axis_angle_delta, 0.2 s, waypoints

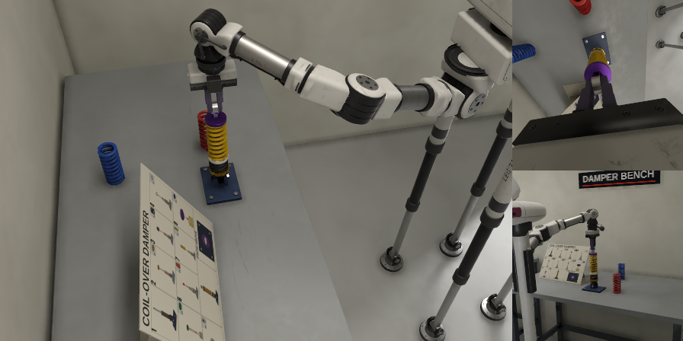R 848 -145 1075, 0 0 -100, -99 12 0, 14. Base. Camera 1057 861 1937, -20 -65 -73, -95 30 0

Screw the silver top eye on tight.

position: 0.0 0.1 -0.1; rotation: 0.00 0.00 -1.00 1.2; gripper: 4.2
